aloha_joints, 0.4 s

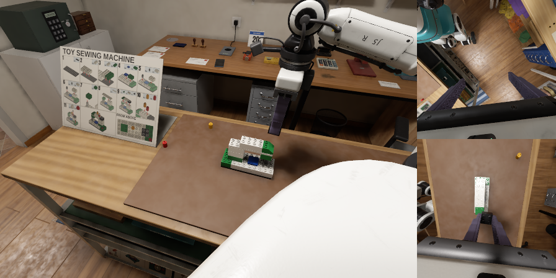R joints 84 98 -71 116 -84 101 -5, 311 -475 1032, -1 0 -100, 40 -92 0, 30. L joints 2 132 25 95 137 -106 21, 332 376 1275, 0 0 -100, 0 100 0, 128. Torso joints 398. Base. Head -43 43. Camera 130 -56 1372, 54 -50 -68, -68 -73 0
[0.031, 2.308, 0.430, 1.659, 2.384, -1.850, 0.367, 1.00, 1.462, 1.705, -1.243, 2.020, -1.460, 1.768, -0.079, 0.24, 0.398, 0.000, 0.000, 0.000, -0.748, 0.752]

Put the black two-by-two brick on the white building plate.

[0.030, 2.310, 0.430, 1.656, 2.386, -1.851, 0.365, 1.00, 1.512, 1.382, -1.212, 1.913, -1.481, 1.858, 0.059, 0.16, 0.397, 0.000, 0.000, 0.000, -0.748, 0.752]
